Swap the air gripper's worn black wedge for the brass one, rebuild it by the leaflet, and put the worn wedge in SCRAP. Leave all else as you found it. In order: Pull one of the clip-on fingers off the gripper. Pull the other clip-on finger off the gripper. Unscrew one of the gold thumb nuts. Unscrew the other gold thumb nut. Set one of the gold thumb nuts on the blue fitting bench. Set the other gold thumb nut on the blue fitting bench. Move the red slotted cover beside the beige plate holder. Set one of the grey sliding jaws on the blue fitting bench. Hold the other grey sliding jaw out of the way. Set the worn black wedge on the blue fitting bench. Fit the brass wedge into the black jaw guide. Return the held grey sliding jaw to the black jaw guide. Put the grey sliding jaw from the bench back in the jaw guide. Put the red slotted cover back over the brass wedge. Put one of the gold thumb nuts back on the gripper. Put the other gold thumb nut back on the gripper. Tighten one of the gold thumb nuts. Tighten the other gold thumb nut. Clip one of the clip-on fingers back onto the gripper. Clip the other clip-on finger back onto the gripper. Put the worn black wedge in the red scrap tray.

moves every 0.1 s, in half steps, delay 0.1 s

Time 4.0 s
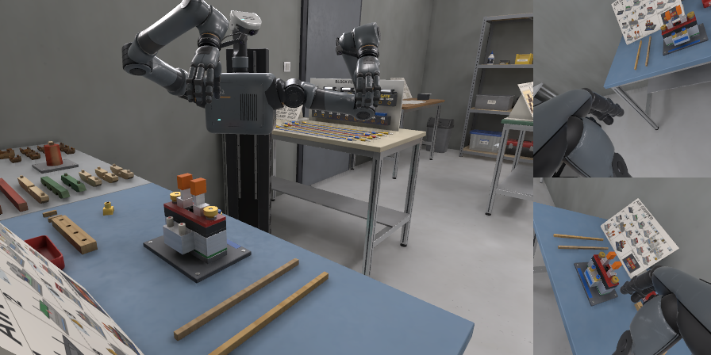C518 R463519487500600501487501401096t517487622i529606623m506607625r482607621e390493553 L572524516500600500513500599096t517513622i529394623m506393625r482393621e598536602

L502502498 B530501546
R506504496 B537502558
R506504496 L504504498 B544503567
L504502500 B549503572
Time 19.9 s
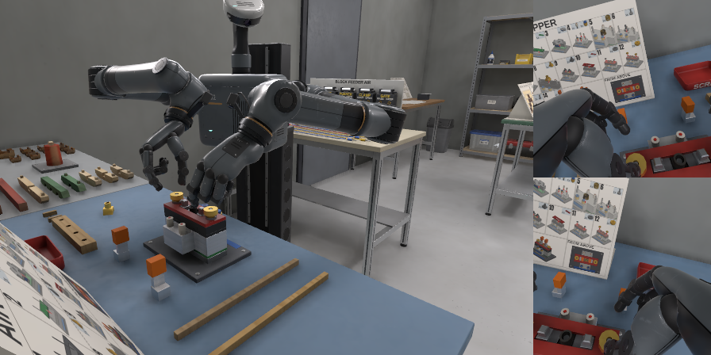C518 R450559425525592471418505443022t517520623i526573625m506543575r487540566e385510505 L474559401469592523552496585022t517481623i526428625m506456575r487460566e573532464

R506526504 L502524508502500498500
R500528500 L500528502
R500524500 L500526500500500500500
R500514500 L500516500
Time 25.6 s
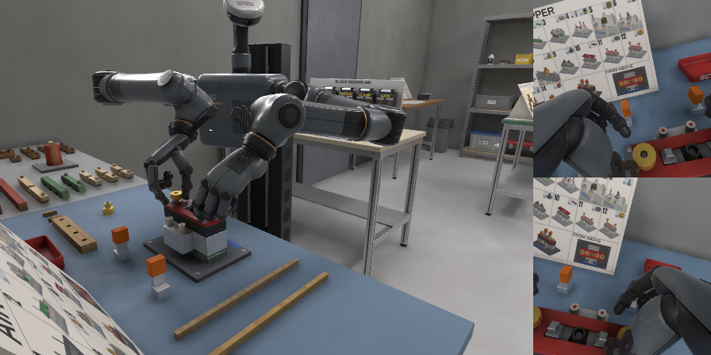C518 R450566422525593472418505443022t521518624i526569625m506544575r487540567e386513503 L473565398471593523552495585019t512480623i525432625m506456575r487460567e572533463

R457498532500502500500t496505499i500501500 L455500534i500498500
R488500541t496509499 L486502543500500500500t507494500
R528504549t498509499 L528504551t506492500
R549500522t500503500 L547500524t501497500
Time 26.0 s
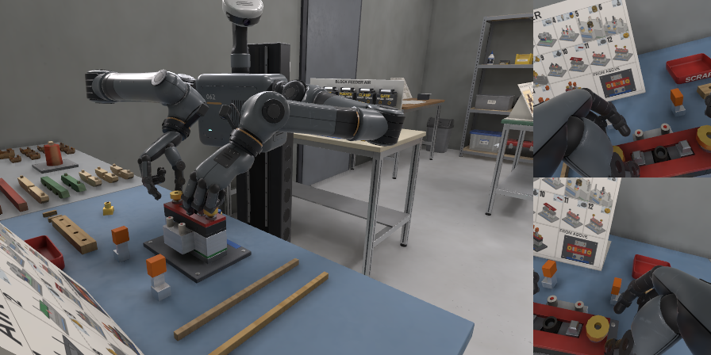C518 R447566431525593472417505444017t516523623i526570625m506544575r487540567e382513507 L470565407471593523553495585018t518477624i526430625m506456575r487460567e575532465

R545496484t501500500 L545496486t499500500
R541500468 L543500470
R549502474t501499500 L549502470i499507499
R544500490500496502500i499493499 L541502486500498500500i499509499
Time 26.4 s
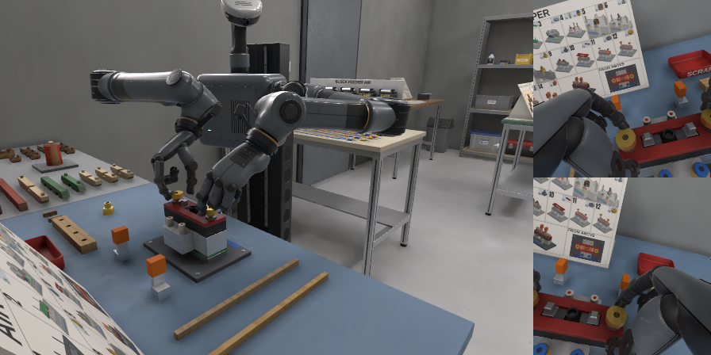C518 R455565426524593472417505445020t517523623i526576625m506544575r487540567e390512502 L478565403471593524553495585021t517477624i526423626m506456575r487460567e578528468

R526498501i499491499 L524498499i499510499
Ri499492499 Li500503500
R492500502500500498500 L490498502i500499500
Ri500493499
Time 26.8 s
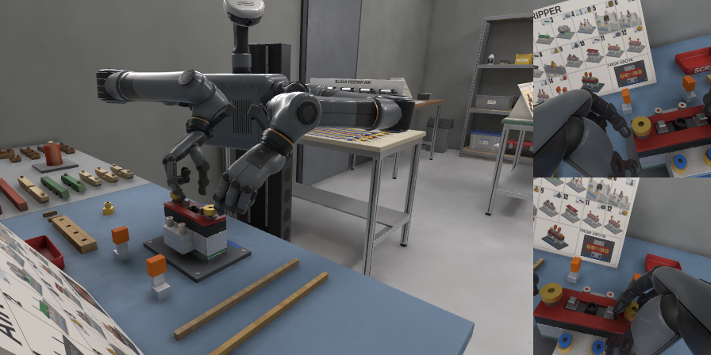C518 R459565426524593472418504443017t517523623i526570625m506544575r487540567e392512500 L482564403470593523552496585017t517477624i525432625m506456575r487460567e580527470

R496502502 L496500498500502500500
hold
hold
Ri500499500 L498500502
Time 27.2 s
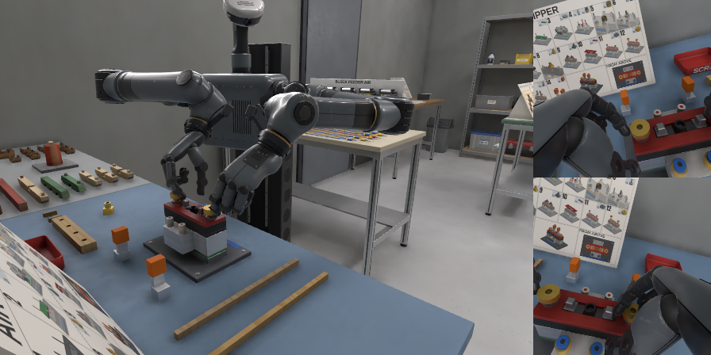C518 R458565426524593472418504443016t517523623i525567625m506544575r487540567e391512501 L481565403471593523553496585018t517477624i526430625m506456575r487460567e579528469

R498500502500502500500
R481500487 L485498485
R452500458i500501500 L458500456500498500500
R440500458 L444500460
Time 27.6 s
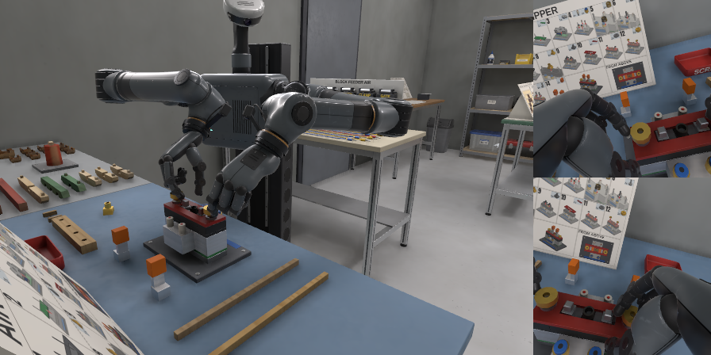C518 R454565423524593472418504443016t517523623i525567625m506544575r487540567e390513501 L478564399470593523552496585018t517477624i526430625m506456575r487460567e575532465

R456502496i500503500e473508515 L456502500
R469500527i500502500 L469498529500500500500
R457498530 L459500534t506496500
R467500533t496507499 L469500535t507495500
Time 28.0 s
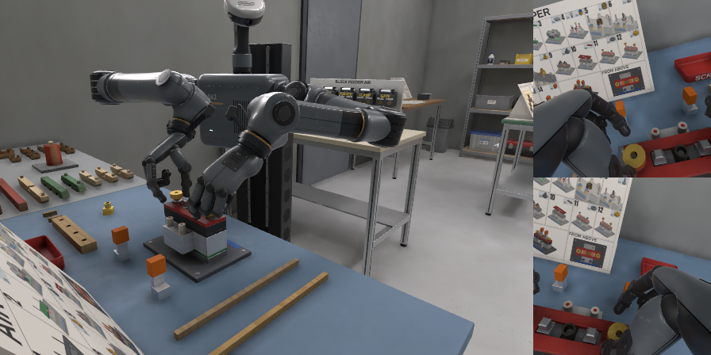C518 R448565425524593472418504443025t519516624i526569625m506544575r487540567e383513505 L471564401471593524552495585024t513483624i526430625m506456575r487460567e570535461

R508502550t496510499 L510500550t507492500
R542502540 L544502540t503495500e552458544
R550496502t500501500 L548500502t499499500
R543498474t501498500 L541500474t498501500
